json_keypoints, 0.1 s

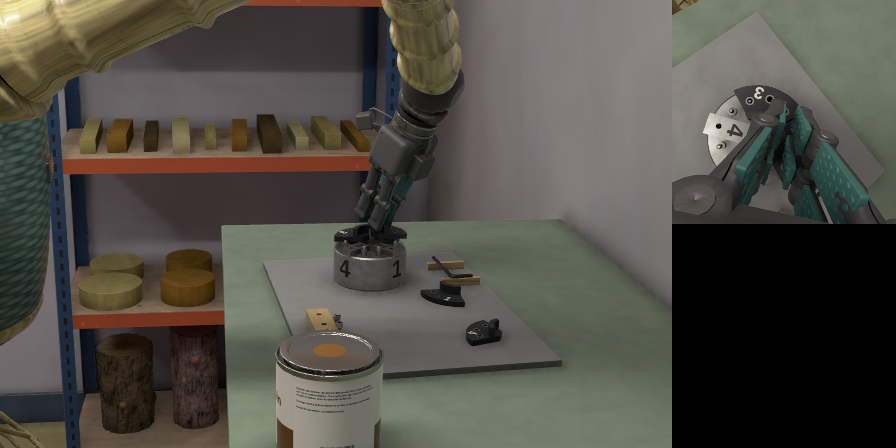R 666 96 111, -24 35 -90, 82 57 0, 10. Base. Camera 300 -1291 517, 21 94 -29, 98 -21 2
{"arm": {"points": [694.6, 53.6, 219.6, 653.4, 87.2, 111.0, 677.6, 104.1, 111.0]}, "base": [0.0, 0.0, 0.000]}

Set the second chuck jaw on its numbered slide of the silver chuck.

{"arm": {"points": [693.7, 53.5, 214.4, 653.8, 88.0, 105.8, 675.7, 103.2, 105.9]}, "base": [-0.1, 0.0, 0.000]}
